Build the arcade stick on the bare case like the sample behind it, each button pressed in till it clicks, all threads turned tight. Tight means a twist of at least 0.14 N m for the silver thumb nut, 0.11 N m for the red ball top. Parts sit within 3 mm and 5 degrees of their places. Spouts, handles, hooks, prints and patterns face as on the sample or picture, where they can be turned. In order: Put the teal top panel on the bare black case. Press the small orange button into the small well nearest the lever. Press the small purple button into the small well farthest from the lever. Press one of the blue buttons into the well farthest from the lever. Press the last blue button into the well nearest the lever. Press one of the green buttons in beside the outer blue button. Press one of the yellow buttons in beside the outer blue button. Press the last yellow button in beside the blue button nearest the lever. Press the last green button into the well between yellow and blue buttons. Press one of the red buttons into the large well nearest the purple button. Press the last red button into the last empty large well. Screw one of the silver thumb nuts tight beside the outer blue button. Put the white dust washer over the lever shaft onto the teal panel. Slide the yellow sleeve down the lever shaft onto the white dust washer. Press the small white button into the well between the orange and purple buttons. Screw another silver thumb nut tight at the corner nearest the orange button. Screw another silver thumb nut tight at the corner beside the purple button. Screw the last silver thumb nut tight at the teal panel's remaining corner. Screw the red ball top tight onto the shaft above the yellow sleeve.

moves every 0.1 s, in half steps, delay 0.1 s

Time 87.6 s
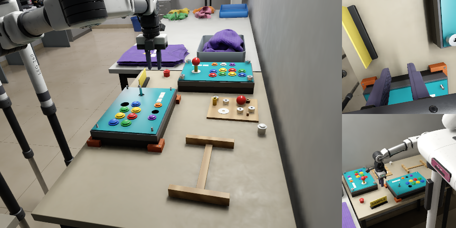C532 R476596496500600500598500480028e450522411

R521508603
R520510598
R519516589
R517520577
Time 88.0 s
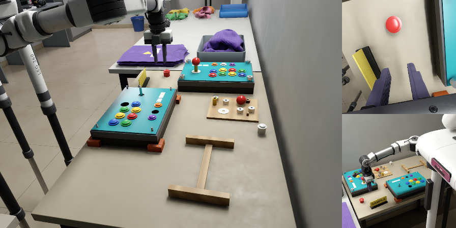C532 R481598518500600500598500480028e457525432

R513526559
R508528541
R505524523
R502518509
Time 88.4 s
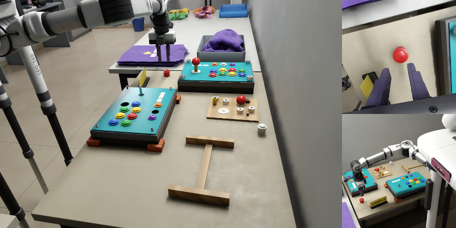C532 R484603532500600500598500480028e458530446

R501512501
hold
hold
hold
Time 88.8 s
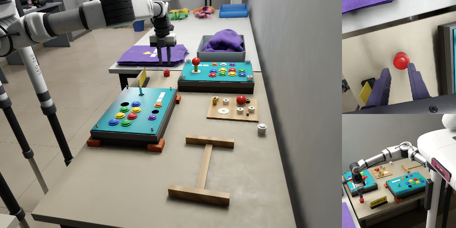C532 R484606533500600500598500480028e459532448

R503516497
R506532495
R504536496
R503530497
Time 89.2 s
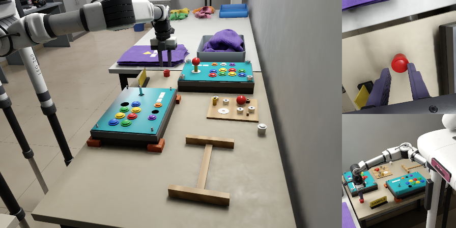C532 R485610532500600500598500480028e459533447

R501522499
R500514500
R500508500
hold
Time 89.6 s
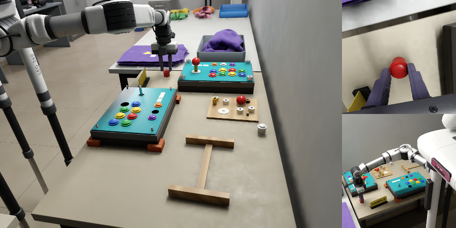C532 R485614532500600500598500480028e459536448

R500500500
R500500500500500500472
hold
hold
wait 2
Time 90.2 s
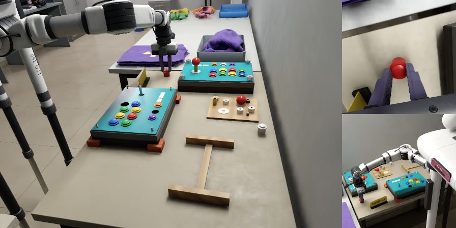C532 R485614532500600500598500480023e459536448

hold
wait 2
R495482488
R487464471
R478454444
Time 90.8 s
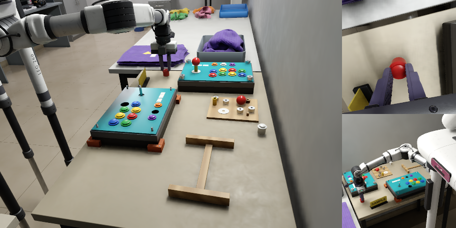C532 R484612530500600500598500480022e459535447

R471456424
R465460409
R462464402
R460466401
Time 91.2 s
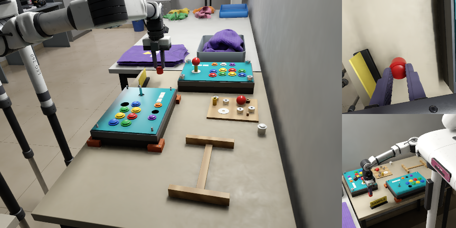C532 R478603513501600500598500480022e457528430

R460466401
R462468399
R462466399
R460466401e439480407
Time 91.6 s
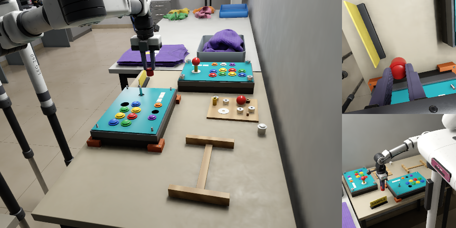C532 R469596492500600500598500480022e448521408

R460466401e430484407
R460466398
R460468398
R460474398
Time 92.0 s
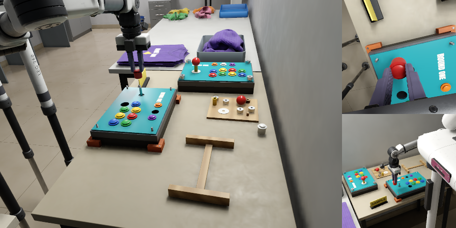C532 R460588470500600500598500480022e432516388

R462484399
R465508412
R470532429
R482548454
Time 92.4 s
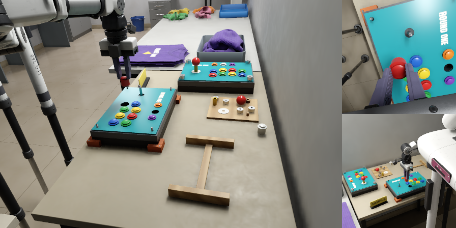C532 R452587450500600500598500480022e412516372

R491550476
R498538491
R500524497
R500512500
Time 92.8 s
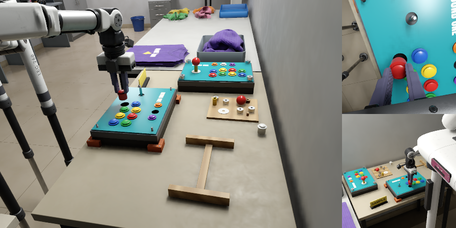C532 R451596445500600500598500480022e407520368

R500504500
hold
hold
R501508499
R504516499
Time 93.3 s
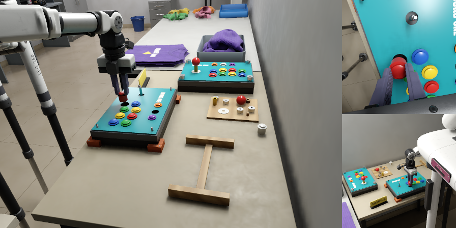C532 R451597445500600500598500480022e408521368

R503518500
R500514500
R500514500
R500516500
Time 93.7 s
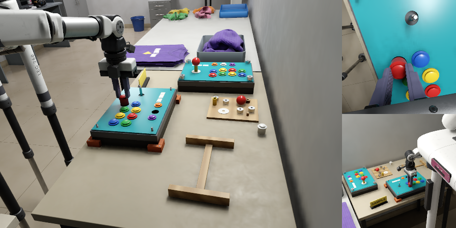C532 R451601445500600500598500480022e408523368

R500520500
R500524500
R500522500
R500522500
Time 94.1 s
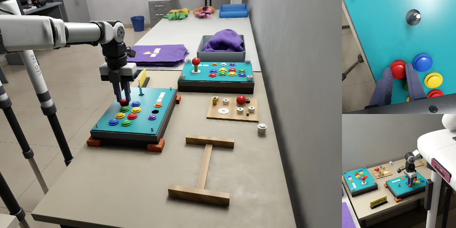C532 R451605445500600500598500480022e409525368

R500526500
R501538499
R501538499
hold
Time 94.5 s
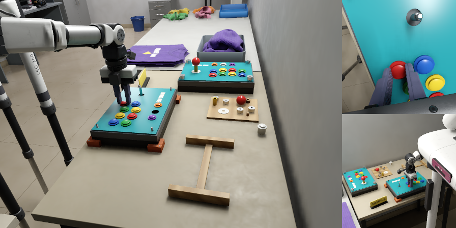C532 R451606445501600500598499480022e410526368

hold
R500520500
R500506500500500500510
R500502500500500500506
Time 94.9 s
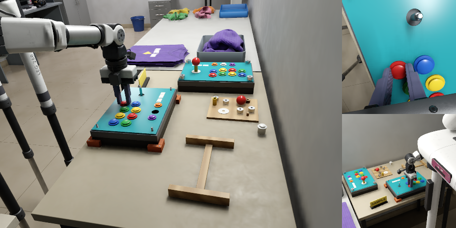C532 R451607445500600500598500480022e410526368

hold
hold
R500502500
hold
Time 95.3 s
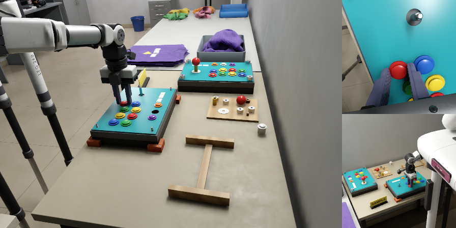C532 R451607445500600500598500480028e410525368

R503498500
R507480502500498500500
R517464504
R545468510500494500500
R576482517500490500500
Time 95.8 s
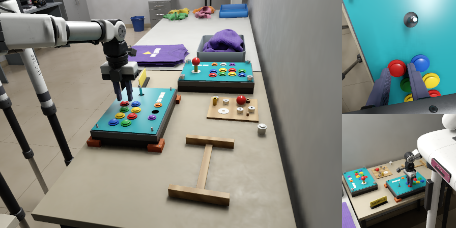C532 R453603445500600500598500481028e410523368

R594496522500486500500
R600504522500486500500
R601506524500486500500
R601508524500486500500
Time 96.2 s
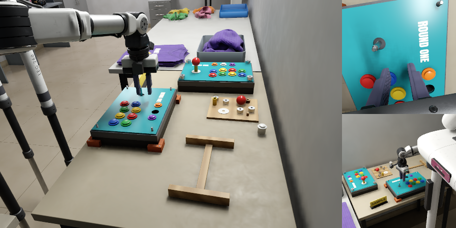C532 R472601450500600500600500490028e422525376

R602508523500486500500
R602506523500488500500
R602506523500488500500
R602506523499486499500
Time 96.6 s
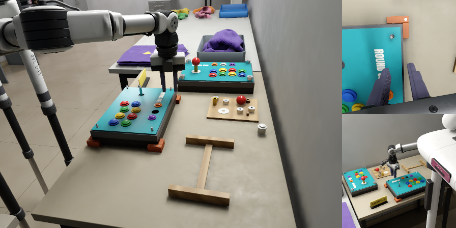C532 R494602455499600500600501500028e436529387

R601506524500486497500
R598506524500486497500
R590508521499488499500
R579510517500490500500
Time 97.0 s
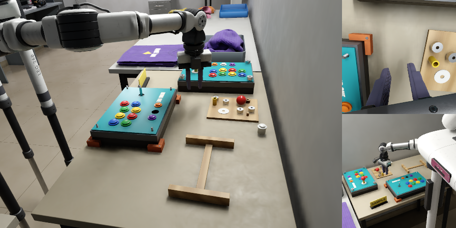C532 R516603460500600500599500511028e447534402

R563512512500492500500
R546516509499494499500
R530518505500496497500
R515514502
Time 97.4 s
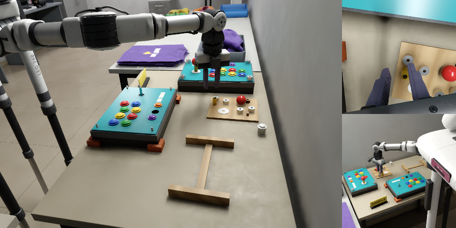C532 R530605463499600500599501517028e454538416

R506508500
hold
hold
hold
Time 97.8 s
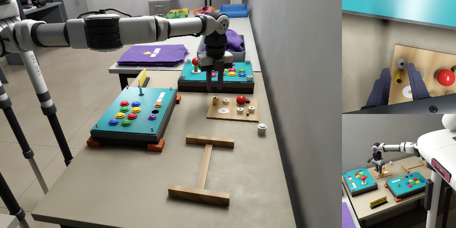C532 R532607463500600500598500518028e455539418

R506518497
R510536496
R507542499
R504536499
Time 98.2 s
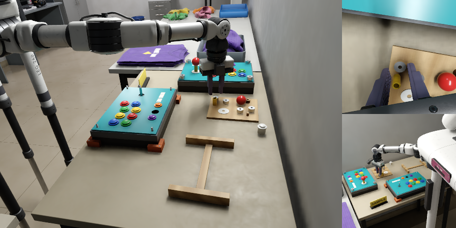C532 R534612463500600500598500518028e455542419

R500526500
R500518500
hold
hold
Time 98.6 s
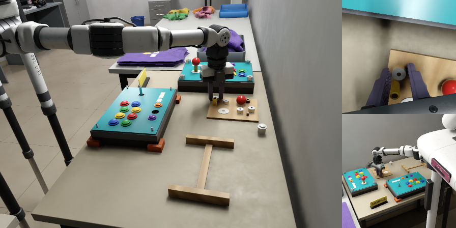C532 R534618463500600500598500518028e455545420

R500500500500500500472
hold
hold
hold
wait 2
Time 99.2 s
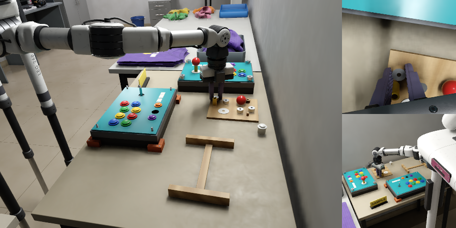C532 R534618463500600500598500518020e455545420

hold
hold
R499478499500498500500
R494454497
R481438488500496500500
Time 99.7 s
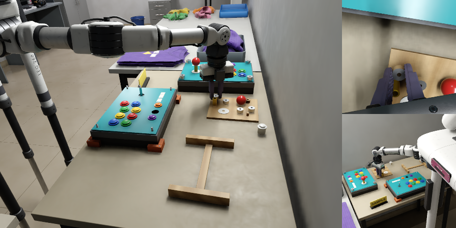C532 R534615463500600500598500518019e455544419

R460436477500494500500
R436452466500492500500
R418474456500492503500
R410488452500492503500
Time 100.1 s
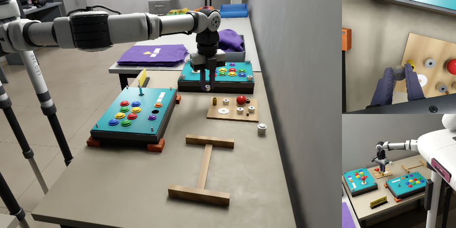C532 R523603457501600500597499523019e450536408

R409492451501492501500
R409494451501492501500
R409494451499494501500
R409494451499494501500
